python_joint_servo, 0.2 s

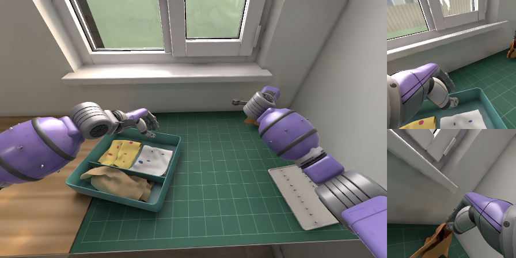R joints 72 26 -42 79 -19 -73 71, 710 -286 139, 45 -33 -83, 68 -49 55, 0, tips 15 38 125, 20 49 125, 4 47 126, -12 47 121. L joints 66 57 -49 112 47 -49 55, 550 165 118, 11 -38 -92, -99 4 -14, 20, tips 15 -29 124, 21 -64 125, 4 -65 125, -12 -65 122. Torso joints 429. Base. Head 2 45. Camera 168 3 514, 71 3 -71, 4 -100 0
right.servo_j([1.254, 0.455, -0.733, 1.374, -0.335, -1.270, 1.231])
right.gripper.move(0.000)
right.move_thumb(0.015, 0.038, 0.125)
right.move_index(0.020, 0.049, 0.125)
right.move_middle(0.004, 0.047, 0.126)
right.move_ring(-0.012, 0.047, 0.121)
left.servo_j([1.156, 0.990, -0.858, 1.955, 0.813, -0.860, 0.952])
left.gripper.move(0.020)
left.move_thumb(0.015, -0.029, 0.124)
left.move_index(0.021, -0.064, 0.125)
left.move_middle(0.004, -0.065, 0.125)
left.move_ring(-0.012, -0.065, 0.122)
torso.move(0.429)
base.move(0.000, 0.000, 0.000)
head.move(0.036, 0.784)

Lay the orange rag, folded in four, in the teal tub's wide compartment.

right.servo_j([1.275, 0.479, -0.723, 1.449, -0.229, -1.328, 1.159])
right.move_thumb(0.016, 0.057, 0.118)
right.move_index(0.020, 0.038, 0.121)
right.move_middle(0.005, 0.042, 0.123)
left.servo_j([1.154, 0.988, -0.860, 1.953, 0.811, -0.858, 0.952])
left.move_ring(-0.013, -0.065, 0.121)
torso.move(0.430)
head.move(0.034, 0.784)
